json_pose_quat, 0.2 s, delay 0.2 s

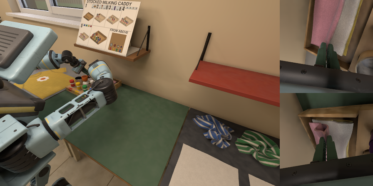R 718 -22 90, 56 17 -81, -82 0 -57, 4. L 721 187 92, 56 -18 -81, -82 1 -58, 4. Base. Camera 58 -664 607, 73 38 -57, 50 -87 5
{"right": {"position": [0.718, -0.022, 0.090], "rotation": [0.270, -0.689, 0.655, -0.152], "gripper": 0.004}, "left": {"position": [0.721, 0.187, 0.092], "rotation": [0.152, -0.650, 0.693, -0.272], "gripper": 0.004}, "base": [0.000, 0.000, 0.000]}

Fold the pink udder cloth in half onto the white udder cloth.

{"right": {"position": [0.704, -0.022, 0.075], "rotation": [0.231, -0.697, 0.669, -0.112], "gripper": 0.001}, "left": {"position": [0.708, 0.187, 0.078], "rotation": [0.111, -0.665, 0.700, -0.235], "gripper": 0.001}}
